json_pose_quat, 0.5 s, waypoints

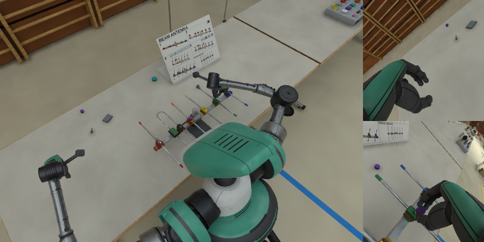R 491 -395 166, -1 1 -100, 27 -96 -1, 12, tips 15 33 124, 24 59 125, 5 60 125, -10 42 56, -22 42 51. L 569 412 238, 0 -1 -100, -100 -2 0, 28, tips 15 -25 124, 23 -68 126, 6 -69 125, -10 -40 66, -21 -39 59. Base. Camera -65 325 1157, 45 -38 -81, -66 -75 -2
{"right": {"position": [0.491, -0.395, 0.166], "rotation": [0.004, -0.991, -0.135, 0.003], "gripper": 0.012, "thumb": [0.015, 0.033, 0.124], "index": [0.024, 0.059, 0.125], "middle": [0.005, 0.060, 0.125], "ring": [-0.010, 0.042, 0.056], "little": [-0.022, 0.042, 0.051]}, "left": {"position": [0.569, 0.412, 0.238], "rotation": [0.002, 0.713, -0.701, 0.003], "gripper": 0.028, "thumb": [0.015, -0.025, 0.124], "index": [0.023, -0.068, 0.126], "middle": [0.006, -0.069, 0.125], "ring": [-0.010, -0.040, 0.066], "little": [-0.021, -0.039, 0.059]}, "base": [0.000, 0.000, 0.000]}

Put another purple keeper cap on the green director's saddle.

{"right": {"position": [0.491, -0.396, 0.149], "rotation": [0.004, -0.991, -0.136, 0.004], "gripper": 0.000, "thumb": [0.016, 0.044, 0.121], "index": [0.023, 0.054, 0.124], "middle": [0.006, 0.055, 0.123], "ring": [-0.011, 0.043, 0.055], "little": [-0.021, 0.041, 0.051]}, "left": {"middle": [0.007, -0.069, 0.125], "ring": [-0.010, -0.040, 0.065]}}
